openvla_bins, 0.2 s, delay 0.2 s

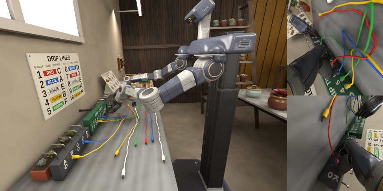R -274 54 1286, -63 69 36, -1 46 -89, 0, tips 19 35 106, 20 53 109, 7 45 62, -10 42 56, -22 42 51. L -234 132 968, -64 77 2, -1 1 -100, 0, tips 16 -36 105, 19 -56 108, 7 -45 63, -10 -43 56, -22 -41 51. Base. Camera 458, -4 -95 -30

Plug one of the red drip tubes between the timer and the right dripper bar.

128 128 128 128 128 128 2 128 128 128 128 128 128 128 128 128 128 128 128 128 128 128 122 133 130 128 128 128 0 128 128 128 128 127 129 128 128 128 128 128 128 128 128 128 128 128 128
